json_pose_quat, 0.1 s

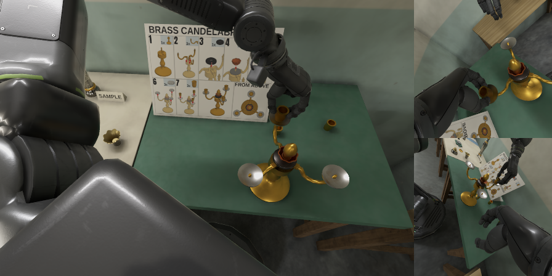R 353 -258 223, 0 0 -100, 21 98 0, 34, tips 14 23 124, 24 71 125, 7 71 125, -10 40 66, -21 39 59. L 429 83 214, 0 1 -100, -40 91 1, 21, tips 15 -30 124, 23 -68 125, 6 -64 125, -10 -40 58, -21 -40 53. Base. Head 35 57. Camera 68 40 610, 42 32 -85, 58 -82 -2
{"right": {"position": [0.353, -0.258, 0.223], "rotation": [0.000, -0.106, -0.994, -0.002], "gripper": 0.034, "thumb": [0.014, 0.023, 0.124], "index": [0.024, 0.071, 0.125], "middle": [0.007, 0.071, 0.125], "ring": [-0.010, 0.040, 0.066], "little": [-0.021, 0.039, 0.059]}, "left": {"position": [0.429, 0.083, 0.214], "rotation": [0.001, 0.206, -0.978, -0.007], "gripper": 0.021, "thumb": [0.015, -0.030, 0.124], "index": [0.023, -0.068, 0.125], "middle": [0.006, -0.064, 0.125], "ring": [-0.010, -0.040, 0.058], "little": [-0.021, -0.040, 0.053]}, "base": [0.000, 0.000, 0.000], "head": [0.616, 0.988]}

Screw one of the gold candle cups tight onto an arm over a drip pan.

{"right": {"position": [0.353, -0.258, 0.222], "thumb": [0.015, 0.023, 0.124], "index": [0.023, 0.072, 0.125]}, "left": {"position": [0.430, 0.083, 0.214], "rotation": [0.001, 0.046, -0.999, -0.004], "gripper": 0.005, "thumb": [0.016, -0.038, 0.122], "index": [0.023, -0.064, 0.124], "middle": [0.006, -0.060, 0.124], "ring": [-0.010, -0.041, 0.057], "little": [-0.021, -0.040, 0.052]}}
